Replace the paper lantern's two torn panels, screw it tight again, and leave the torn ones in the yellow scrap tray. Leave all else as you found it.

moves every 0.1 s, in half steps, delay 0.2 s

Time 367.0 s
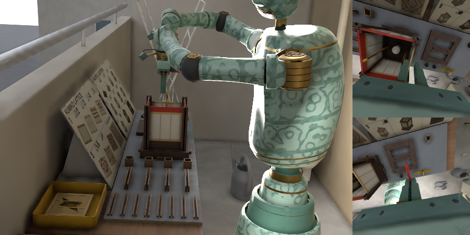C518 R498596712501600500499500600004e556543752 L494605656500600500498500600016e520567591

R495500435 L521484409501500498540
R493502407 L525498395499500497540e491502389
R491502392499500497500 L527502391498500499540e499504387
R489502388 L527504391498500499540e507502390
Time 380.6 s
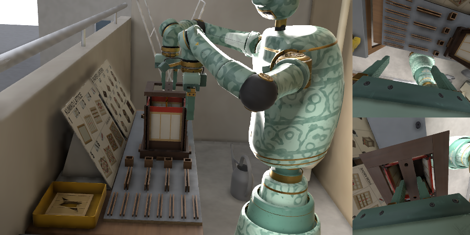C518 R499600645500600501600500500029e525550711 L516596557501600500498500600110e556563500

R500514493
R501508498
hold
hold
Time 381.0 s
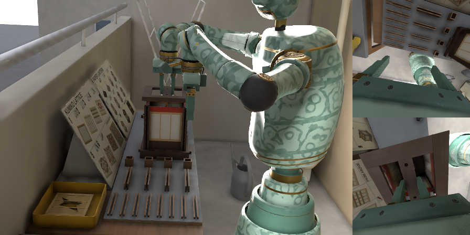C518 R498603640500600501600500500029e523551707 L516596557501600500498500600110e556563500

hold
R502502501
R502504501
R500508500
R500510500
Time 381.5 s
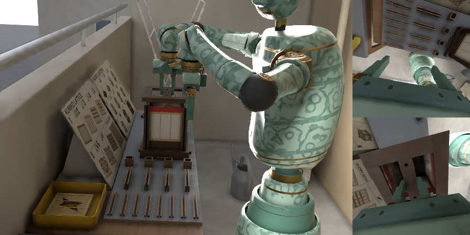C518 R498604640500600501600500500029e523552707 L516596557501600500498500600110e556563500

R502510501498502499500
R502512501
R502512501500500500500
R500512500
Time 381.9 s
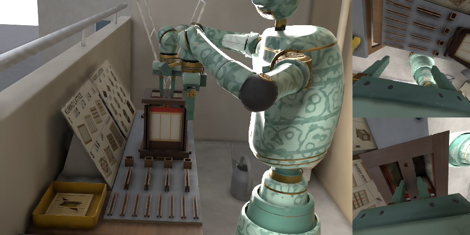C518 R498606640500600500600500499029e523553707 L516596557501600500498500600110e556563500

R501512498
R503512499
R502512501
R502512501
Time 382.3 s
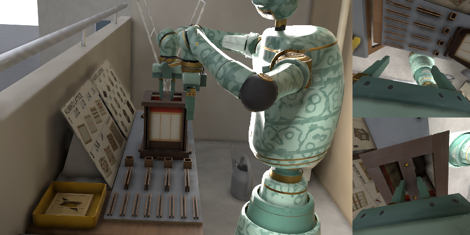C518 R498608640500600500600500500029e523554707 L516596557501600500498500600110e556563500

R500510500
R500508500
R502506501
R502506501
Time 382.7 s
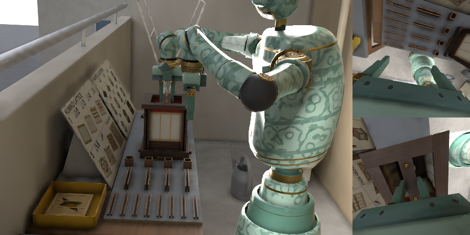C518 R498610640500600500600500500029e523556707 L516596557501600500498500600110e556563500

hold
R500502500
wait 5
R502502501498500499517
hold
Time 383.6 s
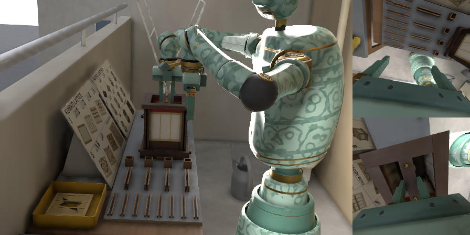C518 R498610640500600501600500500029e523556707 L516596557501600500498500600110e556563500

R501502498
hold
R503498499
R502488501
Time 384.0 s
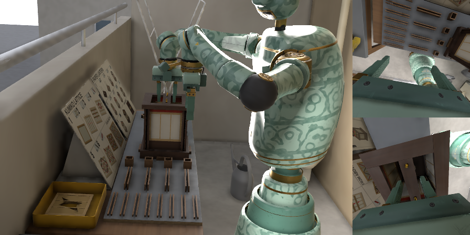C518 R498611640500600500600500500046e523556707 L516596557501600500498500600110e556563500

R502476501
R502464501
R502462501
R500474500
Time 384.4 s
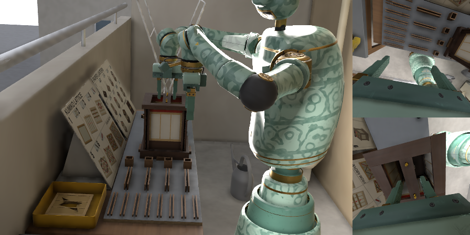C518 R498607640501600500600499500046e523554707 L516596557501600500498500600110e556563500

R500488500
hold
R503500499499500502500
hold
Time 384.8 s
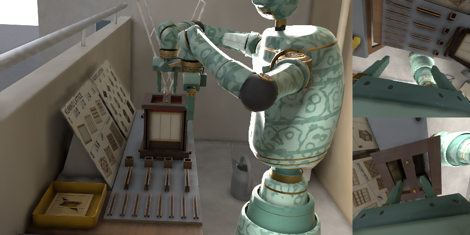C518 R498602640500600500600500500046e524551707 L516596557501600500498500600110e556563500

hold
hold
R502494508
R507488519500500500516
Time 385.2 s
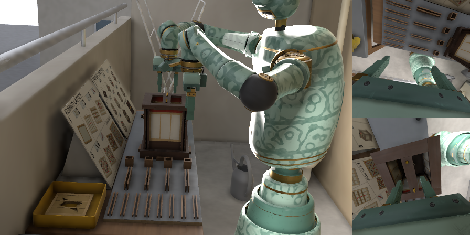C518 R498601640500600499600500500046e524551707 L516596557501600500498500600110e556563500

R516488541
R523492567
R529498588
R534504598
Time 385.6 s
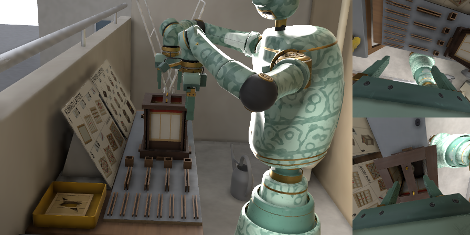C518 R500599646500600499600500500062e525550712 L516596557501600500498500600110e556563500

R535506601
R534508603
R534514603
R530520601
